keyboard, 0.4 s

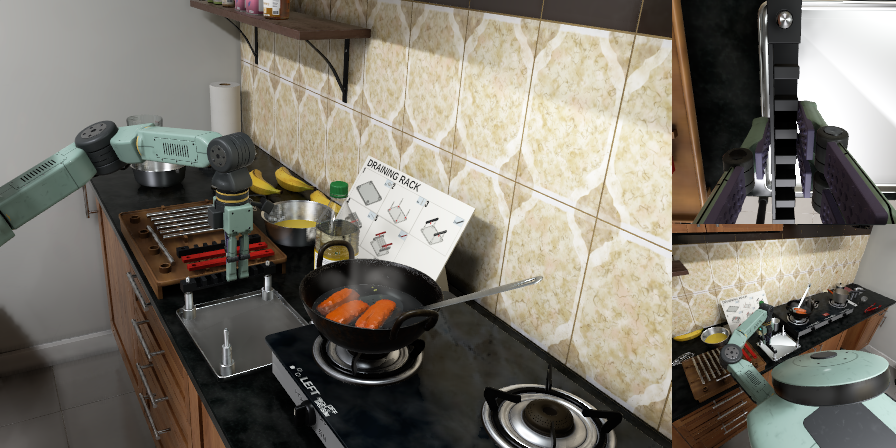R -186 606 1174, 0 100 0, 50 0 -87, 19. Base. Camera 699, 1 39 92, 100 -4 0

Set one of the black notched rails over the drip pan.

> f5 x9
